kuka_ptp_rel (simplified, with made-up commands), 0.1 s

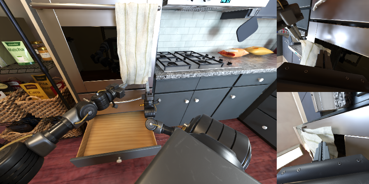R joints 1 35 -19 110 66 19 -80, 475 -495 875, 50 -36 79, 64 -46 -62, 2. L joints 74 -15 -82 67 -6 -10 -108, 556 -365 882, 29 -95 -7, 96 29 -1, 2. Torso joints 497. Camera 113 -61 1209, 58 -56 -59, -70 -72 0

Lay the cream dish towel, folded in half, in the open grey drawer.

R: PTP_REL {A1 -0.51, A2 0.15, A3 -0.05, A4 0.98, A5 0.02, A6 -0.45, A7 -0.65}
R: GRIP(0.0)
L: PTP_REL {A1 0.01, A2 0.00, A3 0.00, A4 0.11, A5 0.01, A6 -0.11, A7 -0.01}
L: GRIP(0.0)
